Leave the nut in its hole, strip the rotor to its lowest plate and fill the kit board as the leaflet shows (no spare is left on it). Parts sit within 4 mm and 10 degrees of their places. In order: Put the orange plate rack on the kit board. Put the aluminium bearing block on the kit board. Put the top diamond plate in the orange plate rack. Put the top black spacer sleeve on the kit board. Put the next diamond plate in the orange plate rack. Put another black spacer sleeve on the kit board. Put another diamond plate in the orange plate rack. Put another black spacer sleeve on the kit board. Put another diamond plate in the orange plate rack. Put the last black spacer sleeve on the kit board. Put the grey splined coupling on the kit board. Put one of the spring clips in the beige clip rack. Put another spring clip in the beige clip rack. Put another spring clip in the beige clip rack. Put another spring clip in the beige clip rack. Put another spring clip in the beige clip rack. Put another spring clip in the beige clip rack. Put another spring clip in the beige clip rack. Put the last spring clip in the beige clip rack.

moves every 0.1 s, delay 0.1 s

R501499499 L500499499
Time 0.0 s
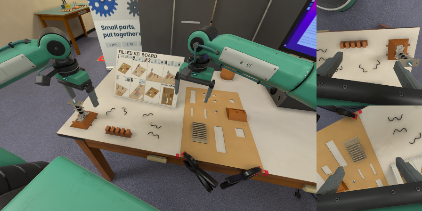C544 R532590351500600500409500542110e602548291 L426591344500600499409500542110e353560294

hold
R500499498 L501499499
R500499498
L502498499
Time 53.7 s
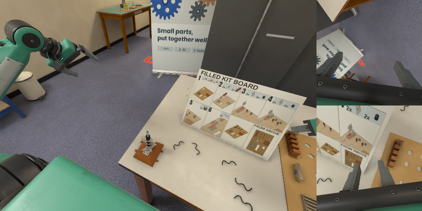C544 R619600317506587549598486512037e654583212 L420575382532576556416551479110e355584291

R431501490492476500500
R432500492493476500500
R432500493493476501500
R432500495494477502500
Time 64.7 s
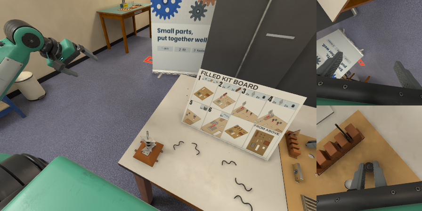C544 R680648331474587541584500555018e646595229 L420574382532576556416551479110e354584291

R500502498
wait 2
R500500498
R500499499
R500497499500500500500
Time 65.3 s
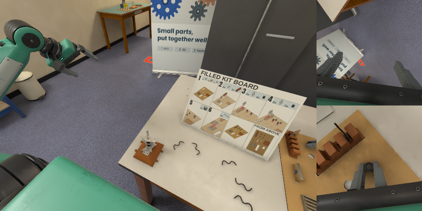C544 R680648331474587541584500555018e646596228 L420575382532576556416551479110e355584291

hold
R500497498
hold
R500500499
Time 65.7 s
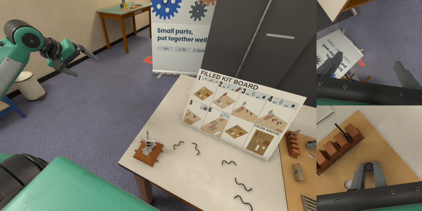C544 R680647330474587541584500555018e646595228 L420574382532576556416551479110e354584291

R500502499
R500502499
R500502499
hold
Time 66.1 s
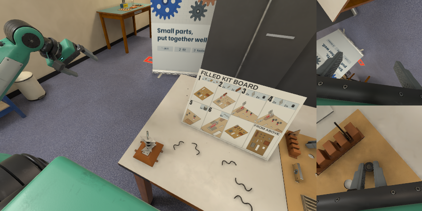C544 R680648330474587541584500555018e646596228 L420574382532576556416551479110e355584291

hold
R500501499499500500500
hold
hold
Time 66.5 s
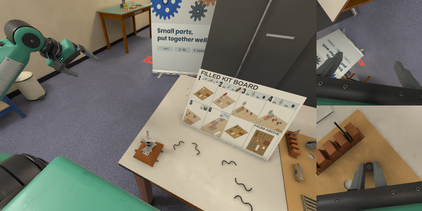C544 R680648331473587541584500555018e646595229 L420575382532576556416551479110e355584291

R500500499
R500498499
R500497499
hold
R499499499
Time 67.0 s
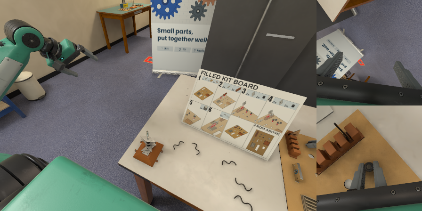C544 R680648330474588541584500555018e646595228 L420574382532576556416551479110e354584291

R499501499
R499502499
R500502499
hold
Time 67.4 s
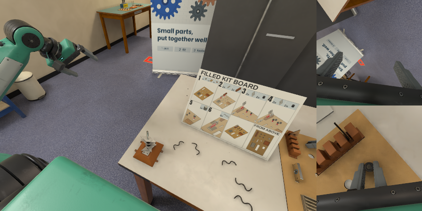C544 R680648331473587541584500555018e646596229 L420574382532576556416551479110e355584291

hold
R500499499
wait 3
R500499499500500500514
hold
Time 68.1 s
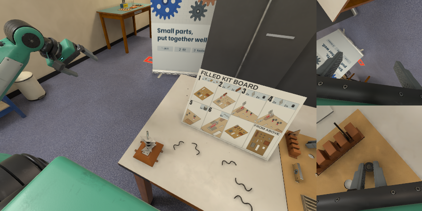C544 R680648331474587541584500555018e646595229 L420574382532576556416551479110e354584291

hold
hold
R499498499
R500494498
R501488496
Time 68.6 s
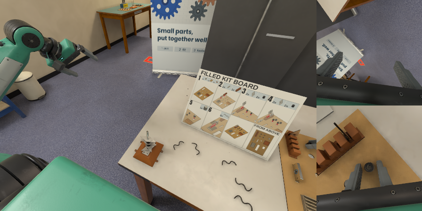C544 R680648331473588540584500555032e646595228 L420574382532576556416551479110e354584291

R502479495
R502476495
R502479496
R501487497
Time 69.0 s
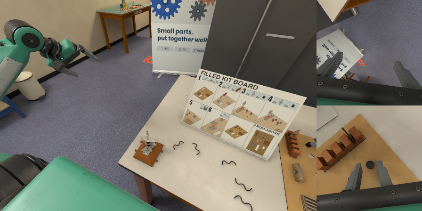C544 R681640329474588541584500554032e648592226 L420574382532576556416551479110e355584291

R500494499
R500498499
hold
hold
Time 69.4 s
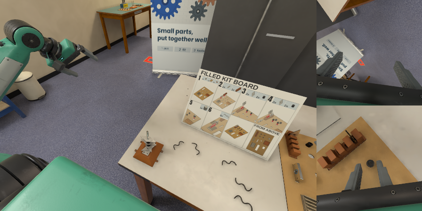C544 R681638329473587541584500555032e648591226 L420574382532576556416551479110e354584291

hold
Re503491500
Re507481498
Re507479498
Re506481500
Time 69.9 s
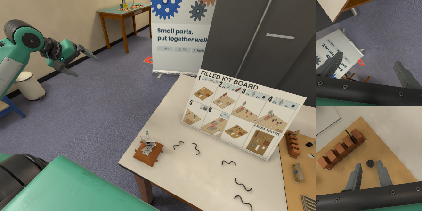C544 R681638329474588540584500555032e651586225 L420574382532576556416551479110e354584291

Re505482501
R499499499e505480502
Re504481503
Re503482503
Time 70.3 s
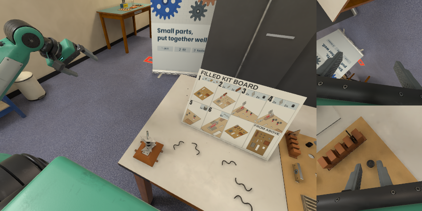C544 R681638329474588541584500555032e653577224 L420574382532576556416551479110e354584291

R500499499e502483504
Re502482506
Re501481506
Re501482508
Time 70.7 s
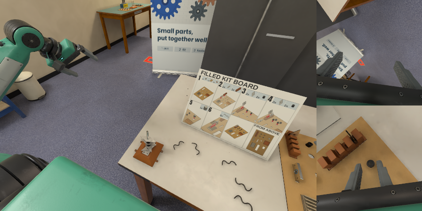C544 R681638329474587541584500554032e654569225 L420574382532576556416551479110e354584291

Re500483507
Re500485509
hold
hold
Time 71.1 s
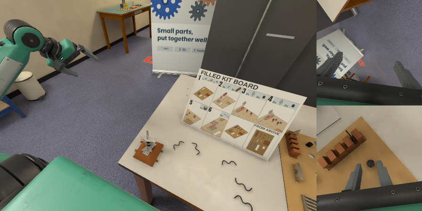C544 R681637329474587541584500555032e654563227 L420574382532576556416551479110e354584291

hold
hold
R500494498
R499486499
R499474499
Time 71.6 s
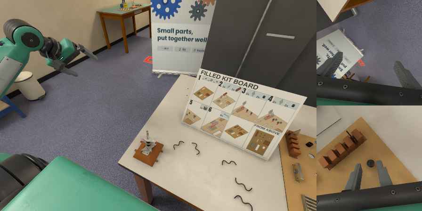C544 R681635329474587541584500554032e654562226 L420574382532576556416551479110e354584291

R499463499
R498454498501498500500e501480495
R494450497501496499500
R483456493502491497500
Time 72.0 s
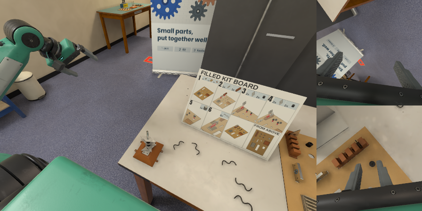C544 R680618328473587541582499557032e655554223 L420575382532576556416551479110e354584290

R470466488504485495500
R457478483507478493500
R445488480509471492514
R437495480511467490500
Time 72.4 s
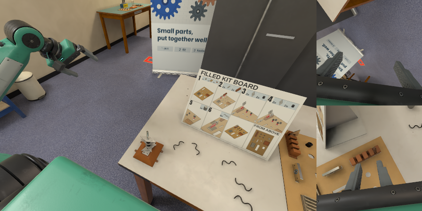C544 R663608322470586540561485578035e657551210 L420575382532576556416551479110e354584291

R434498481512466490500e501500475
R433499482513466490500
R432499483513465490500
R432499485514465490500
